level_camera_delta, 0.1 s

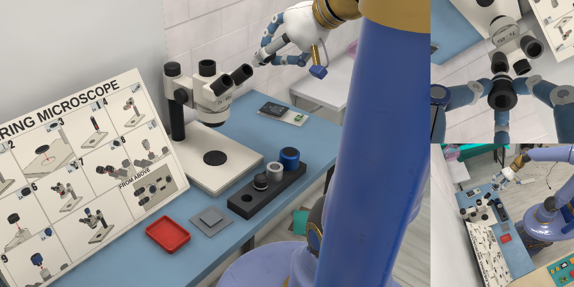R 94 349 773, -55 68 49, -77 -64 3, 25, tips 0 -20 145, 18 10 145, -18 10 145. Base. Camera 678, -1 59 81, 100 2 0

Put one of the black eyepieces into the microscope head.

R497503504500500500485t500524487i470483478m531484478 B500500500
